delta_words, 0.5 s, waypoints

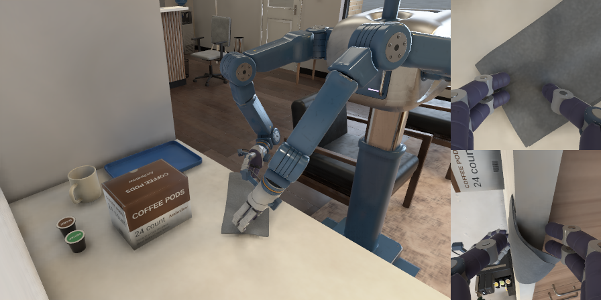R 49 603 879, -46 21 -86, 10 98 19, 43, tips 0 -30 145, 12 30 147, -12 30 146. L 45 575 635, -37 91 21, 69 11 72, 36, tips 0 27 145, 12 -26 147, -12 -26 147. Camera 595, -1 49 87, 100 3 0

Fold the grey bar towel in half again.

R right 1 up 7 ccw 3 close 17t500512497i500492498m500491499 L right 1 down 1 near 2 tipaway 0 open 1t500501500i500500500m500500500
